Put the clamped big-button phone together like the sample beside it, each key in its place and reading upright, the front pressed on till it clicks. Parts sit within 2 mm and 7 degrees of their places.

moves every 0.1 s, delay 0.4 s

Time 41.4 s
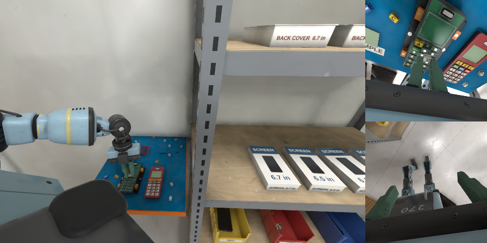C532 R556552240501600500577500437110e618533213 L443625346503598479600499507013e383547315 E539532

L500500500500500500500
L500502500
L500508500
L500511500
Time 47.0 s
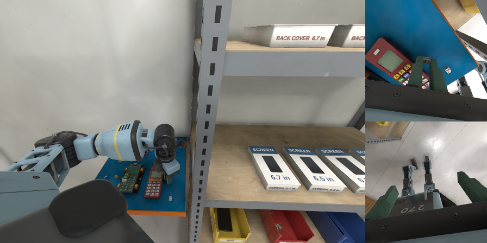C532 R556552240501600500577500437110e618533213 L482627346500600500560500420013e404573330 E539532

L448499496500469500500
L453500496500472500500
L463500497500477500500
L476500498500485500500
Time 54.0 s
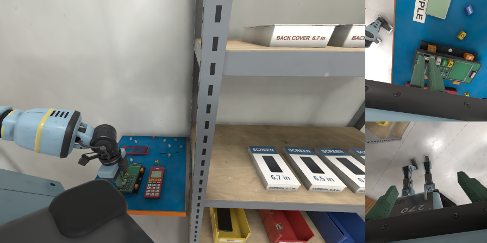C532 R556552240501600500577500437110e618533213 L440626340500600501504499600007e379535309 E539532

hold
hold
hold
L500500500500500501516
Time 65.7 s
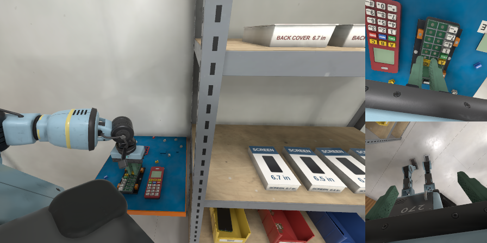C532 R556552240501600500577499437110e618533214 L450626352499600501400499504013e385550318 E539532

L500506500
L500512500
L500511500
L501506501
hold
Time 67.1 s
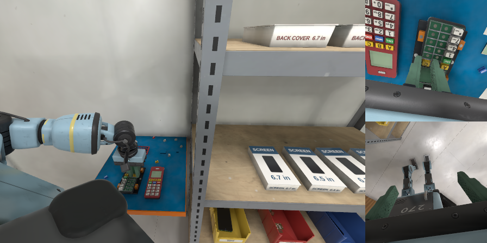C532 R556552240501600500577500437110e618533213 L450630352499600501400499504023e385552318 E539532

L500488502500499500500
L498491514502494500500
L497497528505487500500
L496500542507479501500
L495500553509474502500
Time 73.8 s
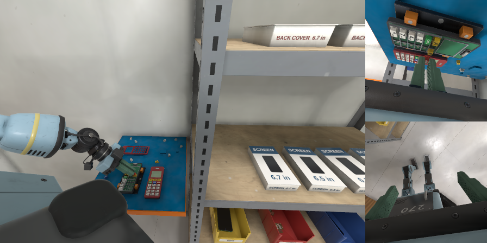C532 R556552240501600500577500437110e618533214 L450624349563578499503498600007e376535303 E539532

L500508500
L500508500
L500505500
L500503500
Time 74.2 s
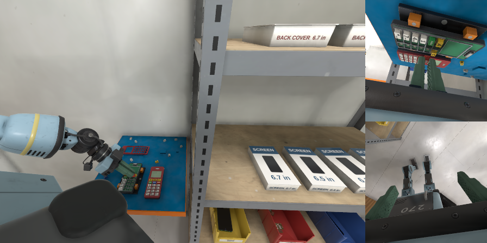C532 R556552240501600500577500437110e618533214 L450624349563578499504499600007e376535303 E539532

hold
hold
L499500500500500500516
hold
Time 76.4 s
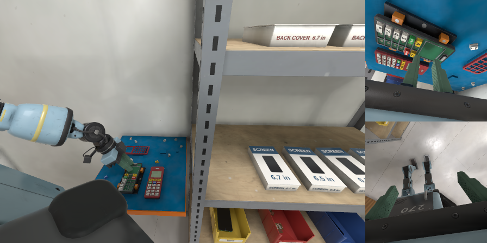C532 R556552240501600500577499437110e618533213 L444624362537592511475499597023e383528310 E539532

L492506517495487509500
L493508514496490507500e503572503
L495510512496492506500e510571502
L499515506497495504500e512546502
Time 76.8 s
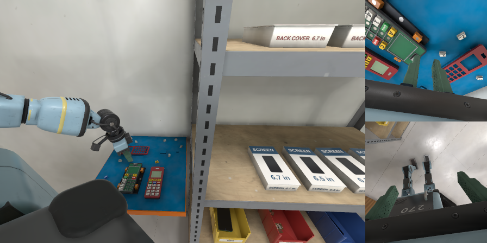C532 R556552240501600500577500437110e618533214 L439624374511599507447499585023e386542318 E539532

L501518501
L501512500
hold
hold
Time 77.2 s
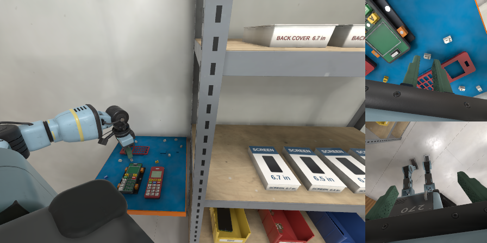C532 R556552240501600500577500437110e618533213 L436628380500600501435499576023e389569319 E539532

L500500500
L500501500
L500505500
L499509500
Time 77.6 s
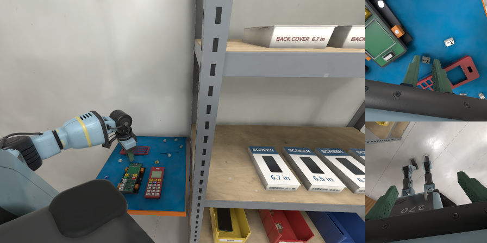C532 R557552240501600500577500437110e618533214 L437633380499600501435499576023e390571319 E539532

L499508500
L500505500
hold
L500501500
L500500500
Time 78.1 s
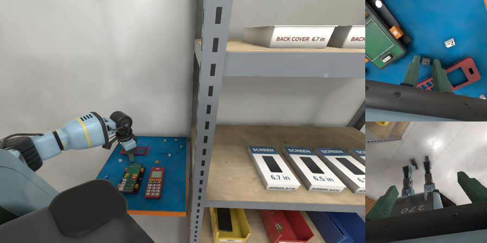C532 R557552240501600500577500437110e618533214 L436635380499600501435499576023e390572319 E539532

hold
L500500500500500500487
hold
hold
hold
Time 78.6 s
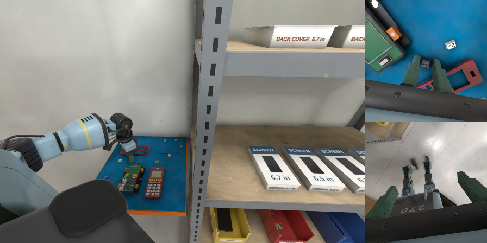C532 R557552240501600500577500437110e618533214 L436636380499600501435499576023e390572319 E539532

L500498500
L500491500500500500497
L501483497500498500500
L505476487500491500500
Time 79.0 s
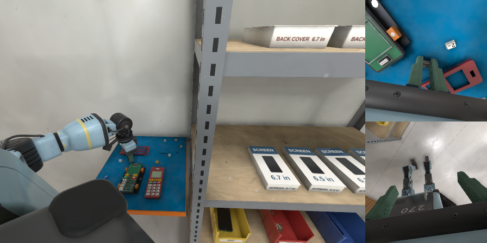C532 R557552240501600500577500437110e618533214 L436636380499600501435499576013e390572319 E539532

L509476476500484500500
L514485466500477500500
Re500499500 L517496459500473500500e499436502
L519500454499470500500e503453500
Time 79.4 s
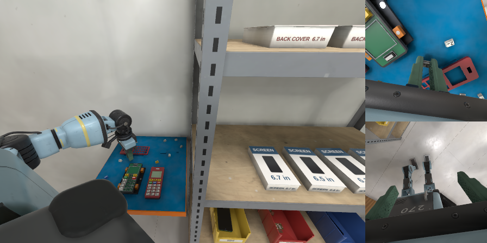C532 R557552240501600500577499437110e618533213 L437629378499600501431499572013e388566319 E539532

L519500451499467499500e503468498
L516500456500470499500e501481497
L513501465500476500500e499492498
L508500480500485500500
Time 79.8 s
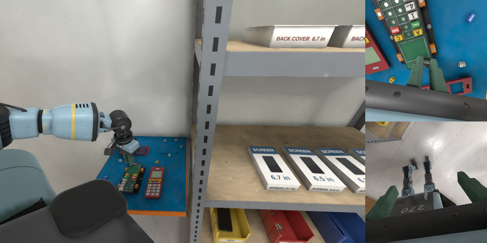C532 R556552240501600500577499437110e618533213 L444626360498600501409498540013e386542319 E539532

L503501493
hold
L500500500
hold
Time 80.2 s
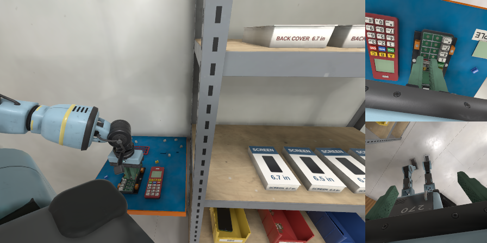C532 R556552240501600500577500437110e618533213 L449626345498600501400498506013e387537318 E539532

L500504500
L500509500
L500510500
L500507501
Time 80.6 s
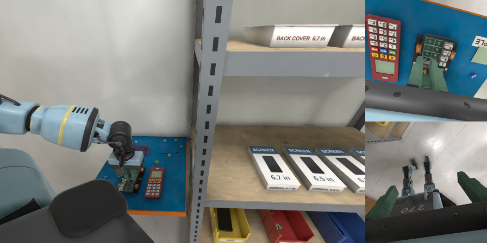C532 R556552240501600500577500437110e618533213 L450626345499600501400499505013e387537318 E539532

L500504501
L500502500
hold
hold
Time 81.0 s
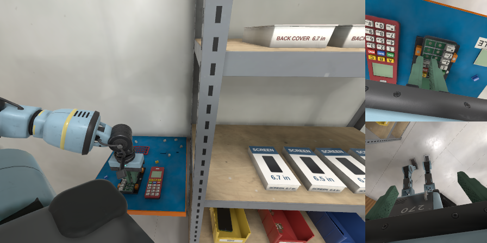C532 R556552240501600500577500437110e618533213 L450629345499600501400499505013e386541318 E539532

L500500500500500500510
hold
hold
L500495500
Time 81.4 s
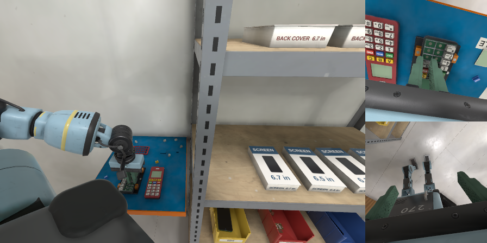C532 R556552240501600500577500437110e618533213 L450630345499600501400498505013e386541318 E539532

L500489500
L504489504499498500500
L510495511499495500500
L512500515499493500500
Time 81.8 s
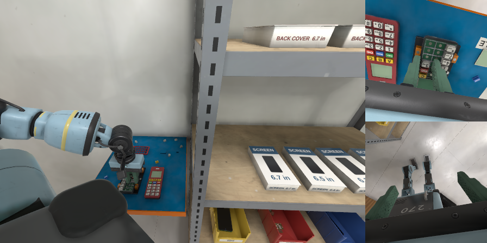C532 R556552240501600500577499437110e618533213 L450629345498600501400498505023e387540318 E539532

L512501518498491500500e502577498
L516500520498490500500
L520500522498490500500
L520500523498490500500
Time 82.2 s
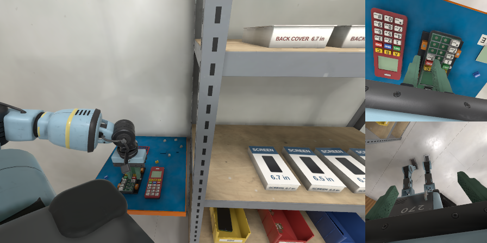C532 R556552240501600500577500437110e618533213 L453626349499600499400499499023e386553319 E539532

L524500529498487499500
L532500537497483499500
L537500542496481499500e554517524
L538500544496481499500e551499526
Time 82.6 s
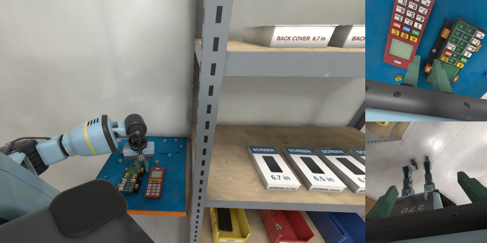C532 R556552240501600500577500437110e618533213 L461626358500600495401499483023e395578321 E539532

L537500545497480498500e551493523
L537500545497479498500e555494519
L534500541498481498500e554493515
L529502535498484498500
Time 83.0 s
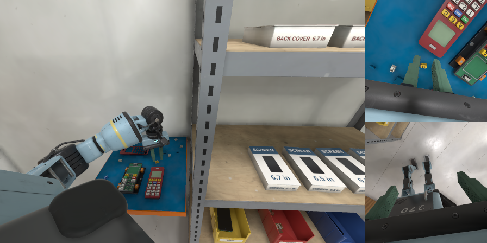C532 R556552240501600500577499437110e618533213 L476626376503599489409499458023e417585331 E539532

L526503533499485497500
L520506526500488498500
L513510519500492499500
L510513515500493499500
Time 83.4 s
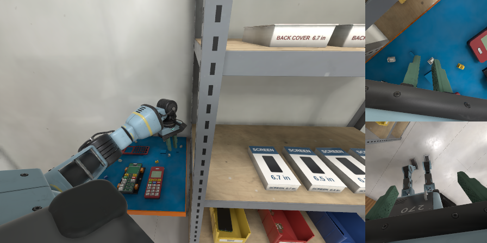C532 R556552240501600500577499437110e618533213 L490626393510599486425498434023e441581338 E539532

L510513513500494499500
L506508509
L502502504501499500500
L499501501
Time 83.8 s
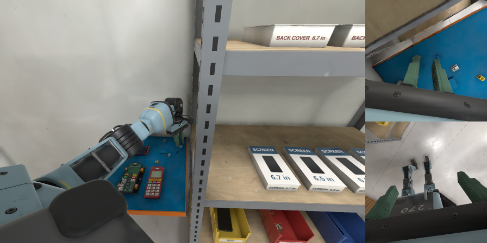C532 R556552240501600500577499437110e618533213 L498629402514598486435499424023e458574340 E539532

hold
hold
L500506500
L499511500
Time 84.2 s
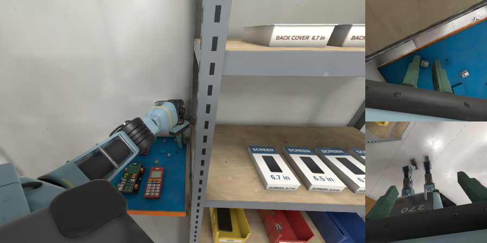C532 R556552240501600500577500437110e618533213 L499631404515598487437499422023e464570340 E539532

L499510500e512493498
L499505501
L501502500
hold
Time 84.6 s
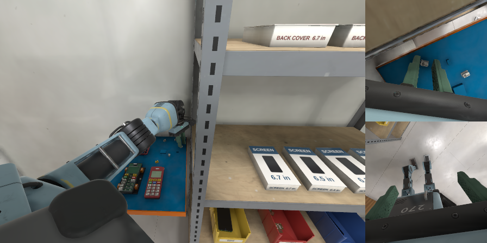C532 R556552240501600500577500437110e618533213 L499634404515598487437499422023e465570339 E539532

L500500501
hold
hold
L500500500500500500488
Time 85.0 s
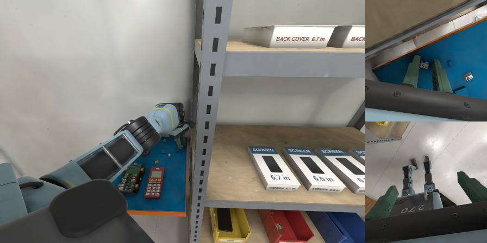C532 R557552240501600500577500437110e618533213 L499636404515598487437499422023e468568339 E539532

hold
hold
L500500500500500500497
L500499500e496503501
L500492500e487508502
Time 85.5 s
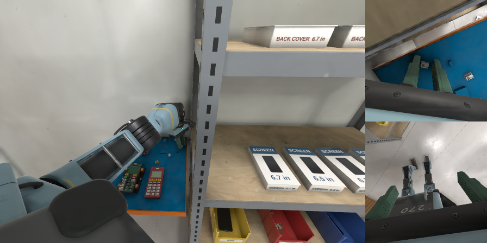C532 R557552240501600500577500437110e618533213 L499636405515598487437500422014e469568339 E539532

L499484499500501500500e480510503
L494477493500511499500e472513504
L488475486499523499500e467512502
L481483478500535500500e465514501
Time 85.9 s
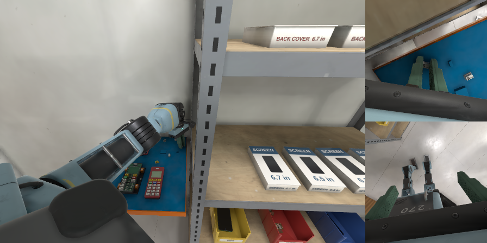C532 R557552240501600500577500437110e618533213 L499635405515598487437500422013e466570339 E539532

L477494472500544500500e464516498
L475500470499548500500
L475501470499549500500e462507497
L476500470500549500500e458495498
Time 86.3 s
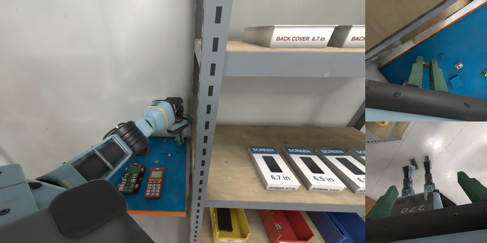C532 R556552240501600500577500437110e618533213 L496625400512598484421500439013e452575340 E539532

L475501470500548500500e459492497
L475500470499548499500
L475501469498549500500
L475500470499549500500
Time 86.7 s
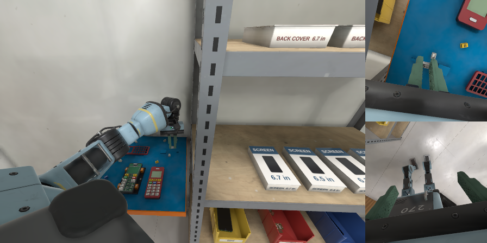C532 R556552240501600500577500437110e618533213 L485625387497598480400499507013e435578339 E539532

L476501471499548500500
L476501471499548500500
L476500471499548499500
L475500471500548499500
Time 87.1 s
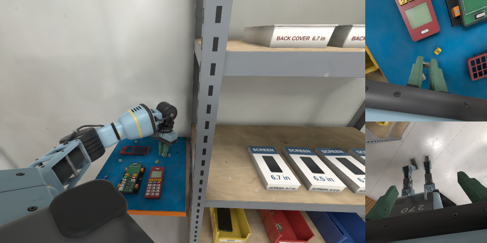C532 R556552240501600500577500437110e618533213 L474625374484598487431499572013e418575335 E539532

L475500471500548500500
L475500471499548500500
L476500471499548500500
L481500476499548500500
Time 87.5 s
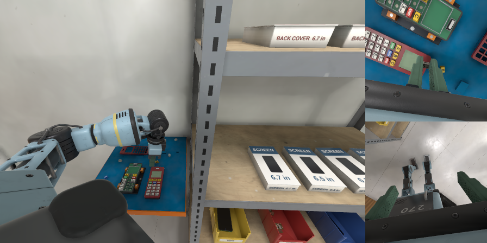C532 R556552240501600500577500437110e618533213 L463625361479598500497499600013e401568329 E539532

L486500482499548500500
L492500491500548500500
L498500498500547500500
L500500500499539500500
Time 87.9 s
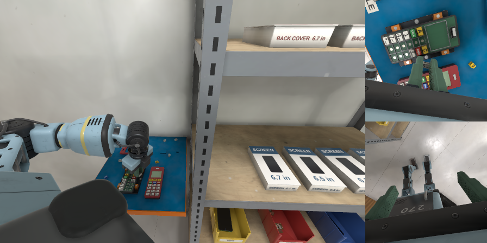C532 R556552240501600500577500437110e618533213 L452625348484598514565500576013e387555320 E539532

L500500500499529500500
L500500500500516500500
hold
hold
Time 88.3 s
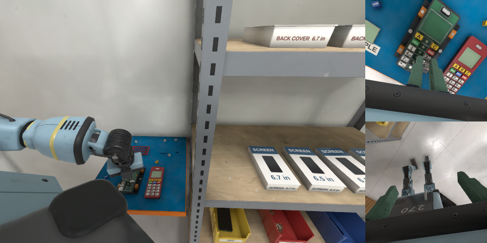C532 R556552240501600500577500437110e618533213 L449625345497598521599500515013e381545313 E539532

L500505500
L501509500
L500509500
L500506500
